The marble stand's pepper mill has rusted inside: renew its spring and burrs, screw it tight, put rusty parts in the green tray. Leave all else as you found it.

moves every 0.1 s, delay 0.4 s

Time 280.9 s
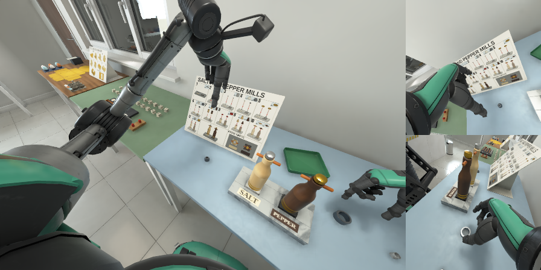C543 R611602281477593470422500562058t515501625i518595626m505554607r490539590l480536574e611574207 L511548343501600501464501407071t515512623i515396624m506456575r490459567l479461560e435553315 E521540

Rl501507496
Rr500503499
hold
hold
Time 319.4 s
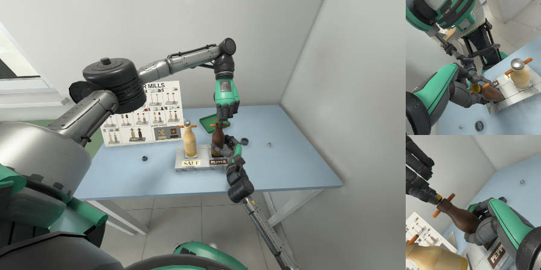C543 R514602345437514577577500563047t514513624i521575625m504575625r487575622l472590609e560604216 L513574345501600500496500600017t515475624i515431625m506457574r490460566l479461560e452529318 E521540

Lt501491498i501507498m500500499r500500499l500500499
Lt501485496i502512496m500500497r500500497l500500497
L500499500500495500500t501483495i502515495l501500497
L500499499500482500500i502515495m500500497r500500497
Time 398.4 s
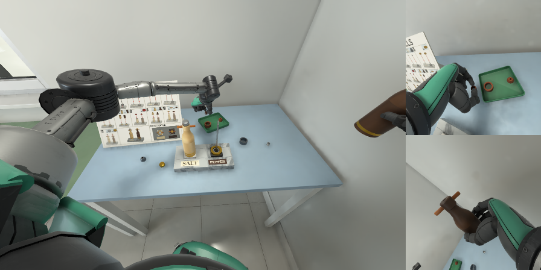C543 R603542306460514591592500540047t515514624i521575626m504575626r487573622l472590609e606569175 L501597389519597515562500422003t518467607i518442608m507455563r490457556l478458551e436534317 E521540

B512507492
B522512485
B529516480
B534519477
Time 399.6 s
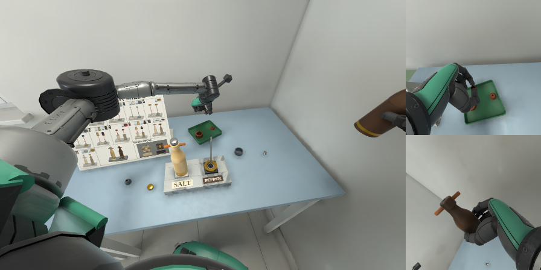C544 R603542306460514591592500540047t515514624i521575626m504575626r487573622l472590609e606569174 L501597389520597515562500422003t518467606i519442609m507456566r490458558l479459553e436534316 E521540

hold
hold
hold
hold
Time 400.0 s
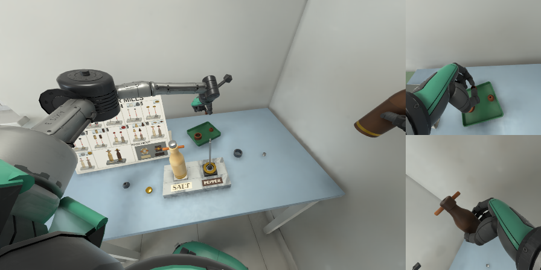C543 R603542307460513591592500540047t515514624i521575626m504575626r487573622l472590609e606569175 L501597390520597516562500422003t518467606i519442609m507456566r490458558l479459553e436534318 E521540

L500510498
L500524499
L499543499
L499551499500500501500
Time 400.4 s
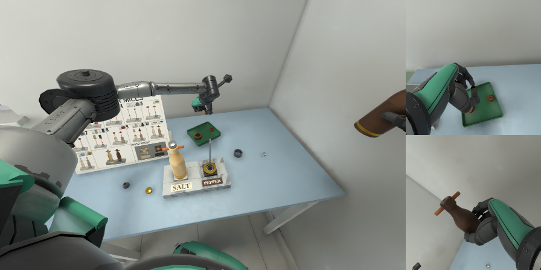C543 R603542306460514591592500540047t515514624i521575626m504575626r487573622l472590609e606569175 L501597389520597515562500422003t518467606i519442609m507456566r490458558l479459553e436534317 E521540

L499547498t500497498r500500501l500500501e511519499
L500534499e509512499
L500517500t501496498i501505497m500500499r500500499l500500499
Lt500497498m500499498l500499498
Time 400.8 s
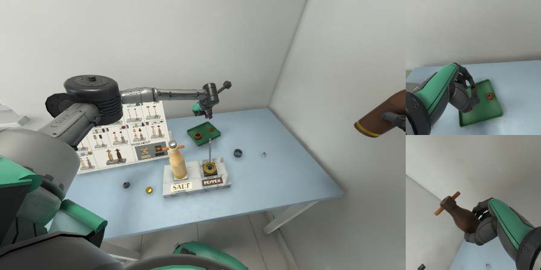C543 R603542306460513591592500540047t515514624i521575626m504575626r487573622l472590609e606569175 L501606389520597515562500422003t518467606i519442609m507456566r490458558l479459553e437538318 E521540

Lt500498498i500503498m500500499l500500499
Lm500500501
Lr500500501l501500501
Lt500498499
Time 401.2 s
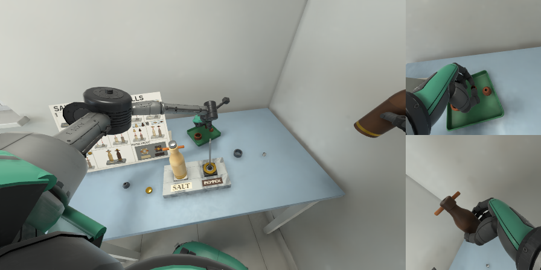C543 R603542306460514591592500540047t515514624i521575626m504575626r487573622l472590609e606569175 L501621389519597515562500422003t518467606i519442609m507456566r490458559l478459554e440545317 E521540

hold
hold
L500501500
L500503500
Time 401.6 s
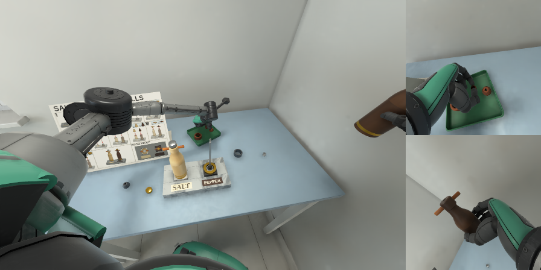C543 R603542306460514591592500540047t515514624i521575626m504575626r487573622l472590609e606569175 L501621389519597515562500422003t518466606i518442608m507456566r490458558l478459553e440545317 E521540

L501505501
L501505501500500499500
L500505501
L500506500
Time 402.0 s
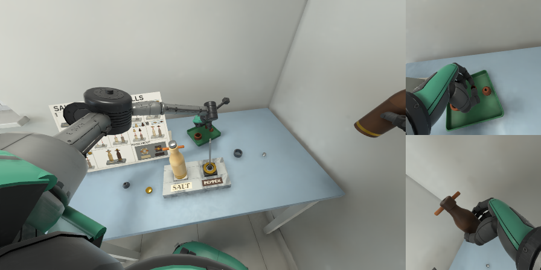C543 R603542306460513591592500540047t515514624i521575626m504575626r487573622l472590609e606569175 L501621389519597515562500422003t518467606i518442608m507456566r490458559l479459553e441545317 E521540

Rt502518498i499489498r501497499 L500506500
L500506500
L500505500
L500506500
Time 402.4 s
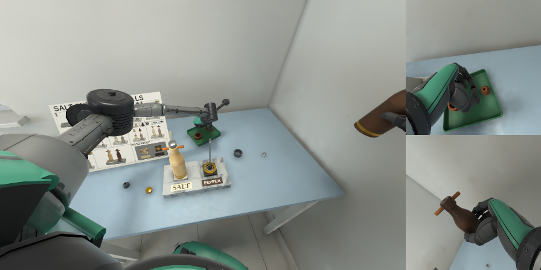C543 R603542306460514591592500540047t515514624i521575626m504575626r487573622l472590609e606569175 L501623389519597515562500422003t518467606i518442608m507456566r490458559l479459553e441546317 E521540

L500506500
L500506499
L500505499
L500499500i501504498m500500501
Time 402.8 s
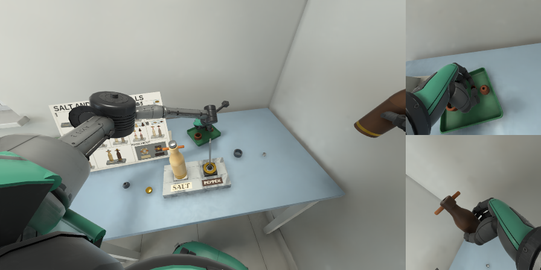C543 R603542306460514591592500540047t515514625i521575626m504575626r488572621l472590609e606569175 L501626389520597515562500422003t518467606i518442608m507456566r490458559l479459553e442547317 E521540

hold
Lm500500499
Lt499497498m500500499
Lr500500499
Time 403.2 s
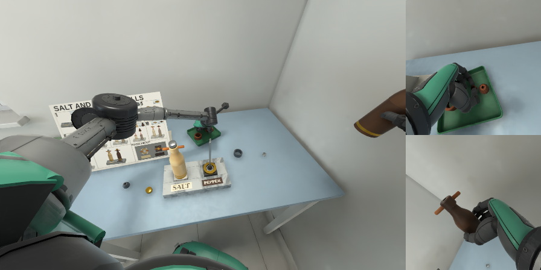C543 R603542306460513591592500540047t516514625i521575626m504575626r488572621l472590609e606569175 L501628389520597515562500422003t518467606i518442608m507456566r490458559l479459553e443548317 E521540

hold
Rt500518497r500499500 Lt500498499i500503499
Lt500499500i500501500r500500501
Lt500501500i500499500
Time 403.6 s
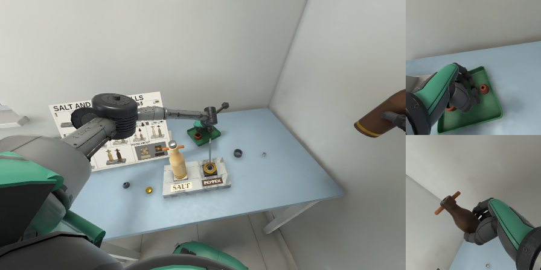C543 R603542306460514591592500540047t516514625i521575626m504575626r488572621l472590609e606569175 L501627389520597515562500422003t518467607i519442608m507456566r490458559l479459553e443548317 E521540

Lt500502500
Lt500503500i500497500
Lt500506500i499492499m500501503r500500502l500501502
Lt500504500m500501505r500501504l500500503
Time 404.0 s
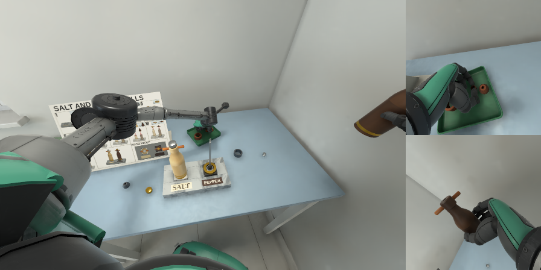C543 R603542306460513591592500540047t515514624i521575626m504575626r488573622l472590609e606569175 L501627389520597515562500422003t518467607i518442608m507456566r490458559l479459553e443548317 E521540

Li499495500m500500506r500501504
L500498500m500500505r500502503l500500502
L500489500r500501503
L500477499l500500502
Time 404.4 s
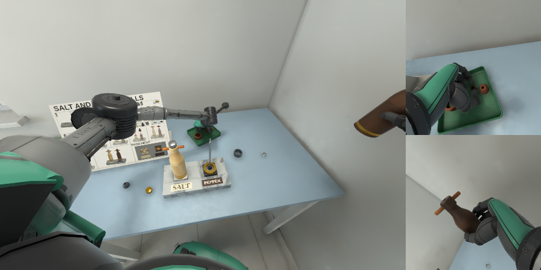C543 R603542306460513591592500540047t515514624i521575626m504575626r488573622l472590609e606569175 L501627389520597515562500422008t518470607i518438608m507456567r490458560l479459554e443548317 E521540

L503465498l500500501
L507458495500502500500m500500501l500501501
L519459487501505499500l500502502e495480502
L531465479501507498500l500501501e501483502
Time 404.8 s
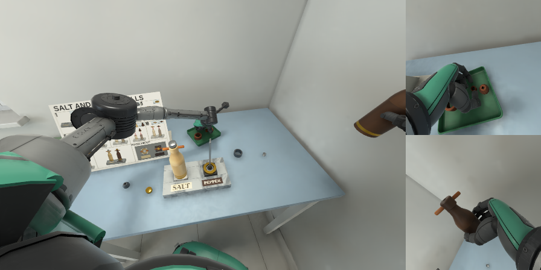C543 R603542306460514591592500540047t515514624i521575626m504575626r488573622l472590609e606569175 L501626389520597515562500422013t518473606i517433608m507457573r491460565l478460557e442548317 E521540

L541477472501507497500e510490502
L547487469501508497500e517497502
L550497466501508498500l501500500e523501501
L551502466501508498500e526504500
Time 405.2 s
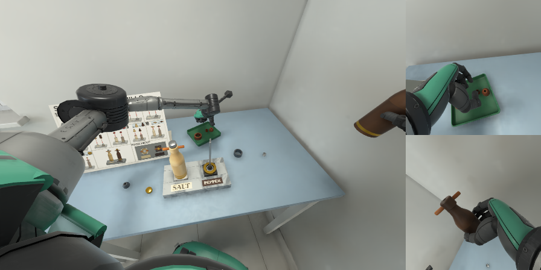C543 R603542306460513591592500540047t515514624i521575626m504575626r488573622l472590609e607569175 L505611387521597516560500420013t518473607i517433608m507457574r490460566l478461559e439541317 E521540

L550506466501507497500e530506499
L549508467501507497500e532507498
L549509467501507497500e534508496
L549511467501507498500e535510494
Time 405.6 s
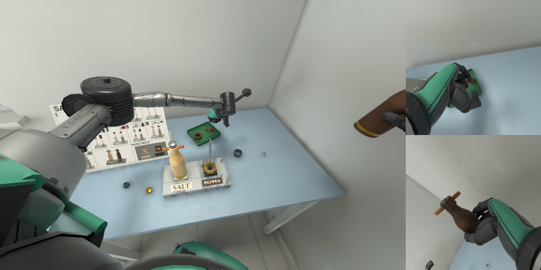C543 R603542306460513591592500540047t515514624i521575626m504575626r488573622l472590609e606569175 L523604375526595515551500414013t518473607i517433608m507457574r490460566l478461559e445539318 E521540

L550511466502507498500e537510491
L547514468502506497500e537512489
L539521473501505497500e532514487
L528531480500504498500
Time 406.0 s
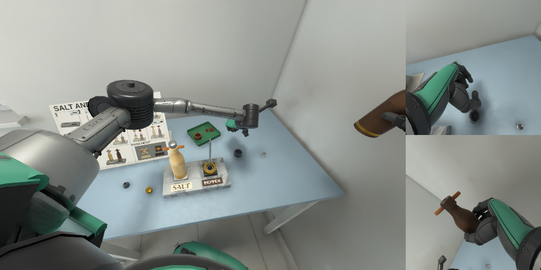C543 R603542306460514591592500540047t515514624i521575626m504575626r488573622l472590609e606569175 L543607362530594513542499409013t518473607i517433608m507457574r491460566l479461559e458541317 E521540

L516532489
L506528496
L500517500
hold
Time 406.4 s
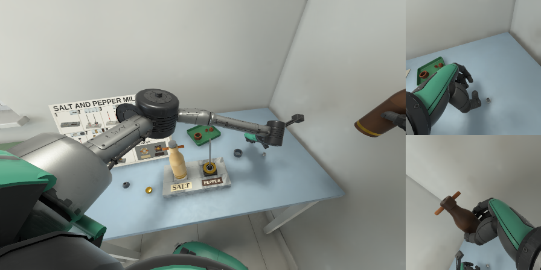C543 R603542306460513591592500540047t515514624i521575626m504575626r488573622l472590609e606569175 L562613349534593512534500406013t518473607i517433608m507457574r491460566l479461559e472546313 E521540

hold
hold
hold
hold
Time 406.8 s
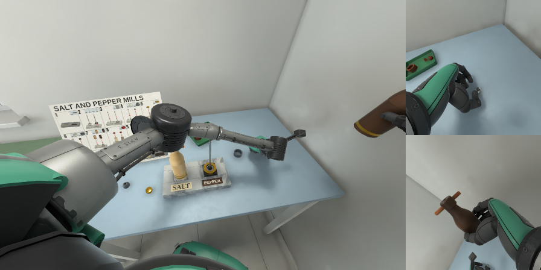C543 R603542306460514591592500540047t515514624i521575626m504575626r488573622l472590609e606569175 L566625346535593511532499405013t518473607i517433608m507457574r491460566l479461559e477553309 E521540

hold
L501500500501501500500
L502502499
L503503499
L504503499
L504503499
L504503499
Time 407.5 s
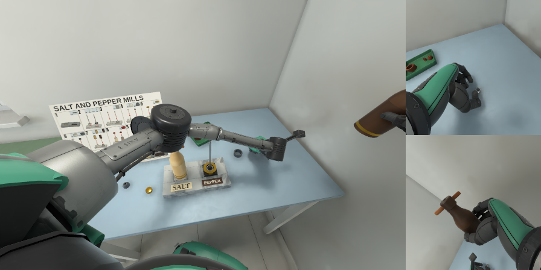C543 R603542306460514591592500540047t515514624i521575626m504575626r488573622l472590609e606569175 L566625346535593512532500405013t518473607i517433608m507457574r491460566l479461559e477553309 E521540

L504503499
L504503499
L503503499
L502504500
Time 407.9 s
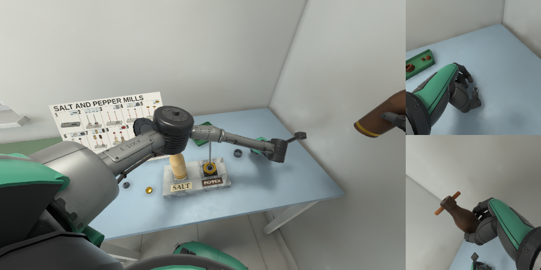C543 R603542306460514591592500540047t515514624i521575626m504575626r488573622l472590609e606569175 L568626346535593512532500405013t518473607i517433608m507457574r491460566l479461559e479554308 E521540

L500505500
L499506500
L500506500
L500506500
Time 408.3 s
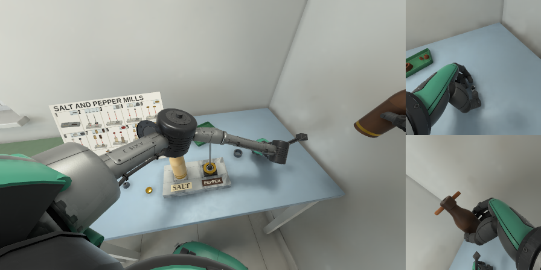C543 R603542306460513591592500540047t515514624i521575626m504575626r488573622l472590609e606569175 L569628346535593512532500405013t518473607i517433608m507457574r491460566l479461559e480555307 E521540

L500505500
L500505500e499507498
L500500500e500500500
hold
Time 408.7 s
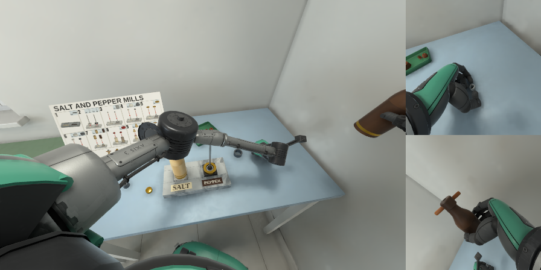C543 R603542306460513591592500540047t515514624i521575626m504575626r488573622l472590609e606569175 L569630346535593512532500405013t518473607i517433608m507457574r491460566l479461559e481556306 E521540

hold
hold
hold
Lt499500500
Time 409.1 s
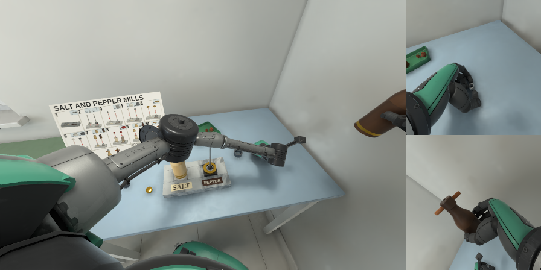C543 R603542306460513591592500540047t515514624i521575626m504575626r488573622l472590609e607569175 L570631346536593512532500405012t518472606i517433608m507457574r491460566l479461559e481557306 E521540

hold
L500498499
L500495499
L500494500
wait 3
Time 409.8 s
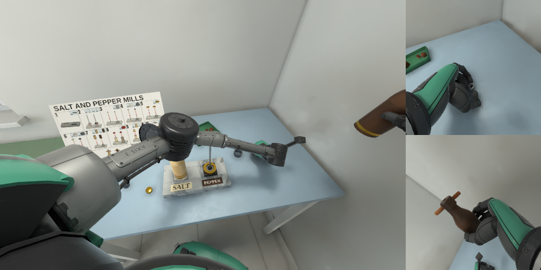C543 R603542306460513591592500540047t515514624i521575626m504575626r488573622l472590609e606569175 L570631346535593512532500405012t517472606i517433608m507457574r491460566l479461559e481557306 E521540

Lt501497500i501504500
Lt501495500i501505500
Li500505500
Li500505500
Li501505500
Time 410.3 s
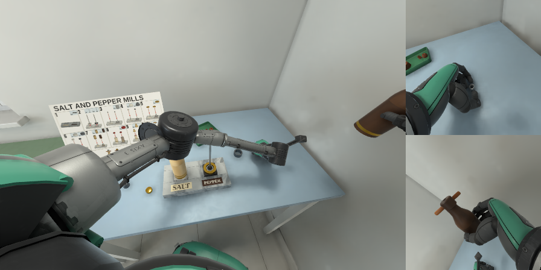C543 R603542306460513591592500540047t515514624i521575626m504575626r488573622l472590609e606569175 L570630346535593512532500405013t517472606i517433608m507457574r491460566l479461559e481556306 E521540

Lt500499500i501505500
Lt500497500i501505500
Li500505500
Lt499496500i500505500
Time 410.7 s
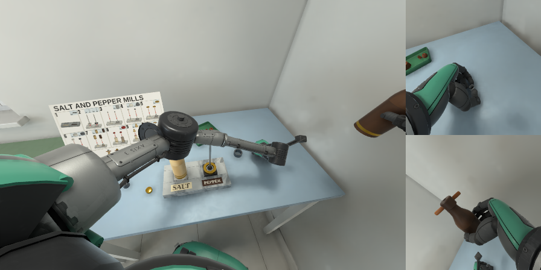C543 R603542306460513591592500540047t515514624i521575626m504575626r488573622l472590609e606569175 L570630346535593512532500405005t518468606i518439608m507457574r491460566l479461559e481556306 E521540

hold
Lt500497500
Lt500497500i500501499
Lt500496500
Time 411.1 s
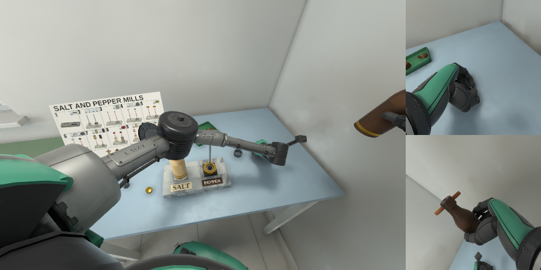C543 R603542306460513591592500540047t515514624i521575626m504575626r488573622l472590609e606569175 L570630346535593512532500405000t518465606i519445608m507457574r491460566l479461559e481556306 E521540

Lt500495500
Lt501499499i501502499
Lt501497497i501505497m500500498r500500498l500500499
Lt501498498i501504498m500500497r500500497l500500497
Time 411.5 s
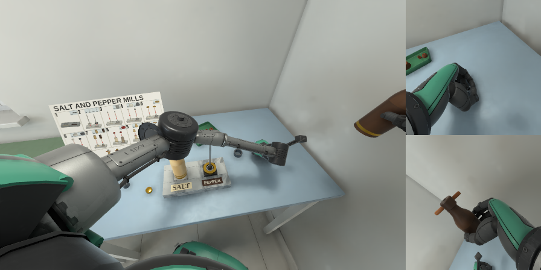C543 R603542306460513591592500540047t515514624i521575626m504575626r488573622l472590609e606569175 L570630346535593512532500405000t517462607i519448608m507457574r491460566l479461559e481556306 E521540

Lt500498499l500500498
Lt500500499i500500499
L500498500t500506500i499492500m500500501r500500501l500500501
L499494500t500512501i498485500m500500502r500500502l500500502
L498489500t500513501i498485500
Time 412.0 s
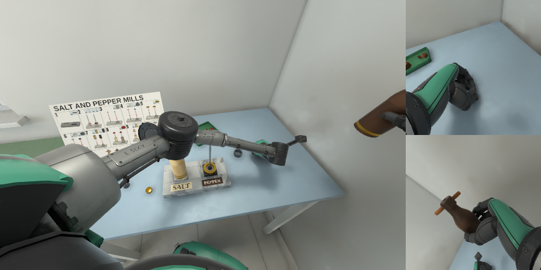C543 R603542306460513591592500540047t515514624i521575626m504575626r488573622l472590609e606569175 L570630346535593512532500405000t518460606i519449608m507457573r491460564l479461558e481556306 E521540

L494488498m500500502r499500502l500500502
L489490496i499496500
L485494494
L484498494
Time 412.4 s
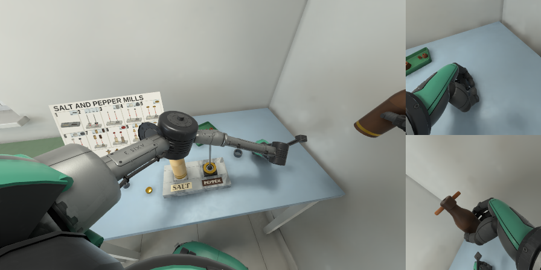C543 R603542306460513591592500540047t515514624i521575626m504575626r488573622l472590609e606569175 L570629346535593512532500405002t517466606i519441607m507457573r491460564l479461558e481556306 E521540

L488501495
hold
L499500499
hold
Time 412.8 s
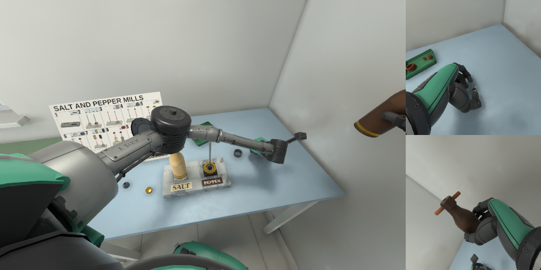C543 R603542306460513591592500540047t515514624i521575626m504575626r488573622l472590609e606569175 L566625344536593512532500405015t517474607i517432607m507457575r490460566l479461560e476554310 E521540

hold
hold
hold
L500500500t500499499
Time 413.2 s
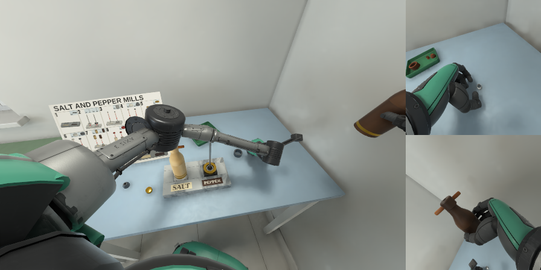C543 R603542306460513591592500540047t515514624i521575626m504575626r488573622l472590609e606569175 L563625343536593512532500405015t517474607i517432607m507457575r490460566l478461560e473554311 E521540

L502501501t500497499i500502500m500500499r500500499l500500499
L504502502t500498500m499500500r501500500l501500500
L505503502t500498500m500500499l501500500
L504503502t500496499i501504499m500500497r500499498l500500498
Ri500489498r499499500 L503503502t500501500i500500501m500499500r499500500l499500500
L504502502i500499500m500500501l500500501
L505502502t500502501m500500502r500500501
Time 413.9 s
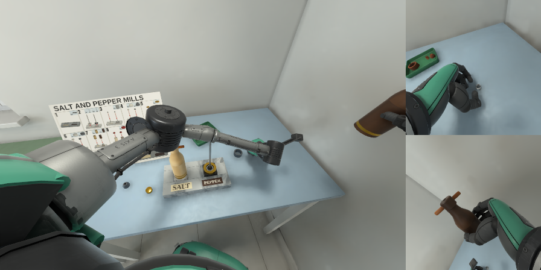C543 R603542306460513591592500540047t515514624i521575626m504575626r488573622l472590609e606569175 L564625344535593512532500405013t517472606i517433607m506457574r490460566l479461559e474554310 E521540

L504503502
L502504501
L500505500
L500505500
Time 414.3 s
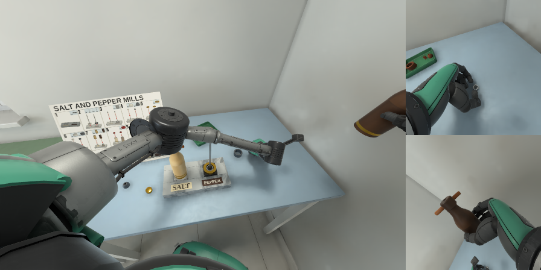C543 R603542306460514591592500540047t515514624i521575626m504575626r487573622l472590609e606569175 L565627344535593512532500405012t517472606i518434608m506456573r490460566l478461559e476555309 E521540

L500506500
L500505500
L500505500
L500505500
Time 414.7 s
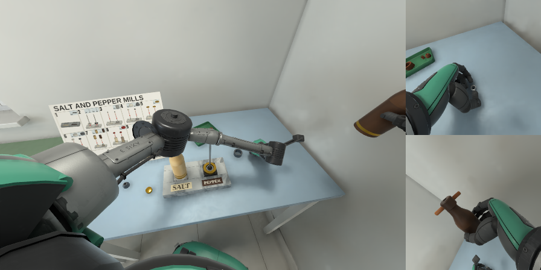C543 R603542306460513591592500540047t515514624i521575626m504575626r487573622l472590609e606569175 L566628345535593512532500405013t517472607i518433607m506457574r490460566l479461560e477556308 E521540

L500506500e502500499
L500499500
L499499500
L500499501t499501501
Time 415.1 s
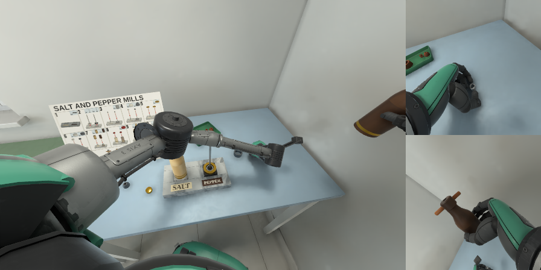C543 R603542306460513591592500540047t515514624i521575626m504575626r487573622l472590609e606569175 L566631345535593512532500405013t517472607i518433607m506457574r490460566l479461560e478557307 E521540

hold
hold
hold
L499497500
